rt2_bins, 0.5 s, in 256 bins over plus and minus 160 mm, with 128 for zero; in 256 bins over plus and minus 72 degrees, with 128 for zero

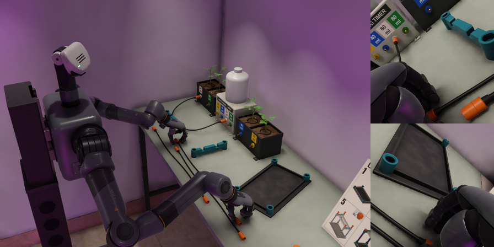R 523 -422 24, -1 0 -100, 100 -3 -1, 26, tips 17 25 124, 25 68 124, 6 68 124, -13 40 67. L 534 150 16, 0 1 -100, -100 3 0, 26, tips 16 -25 123, 25 -68 125, 6 -68 125, -13 -40 67. Base. Camera -109 -1310 1060, 37 78 -51, 90 -43 -1

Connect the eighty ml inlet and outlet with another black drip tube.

0 131 128 124 128 128 128 184 128 128 128 128 128 128 128 128 128 128 128 128 128 128 128 128 128 128 187 128 128 128 128 128 128 128 128 128 128 128 128 128 128 128
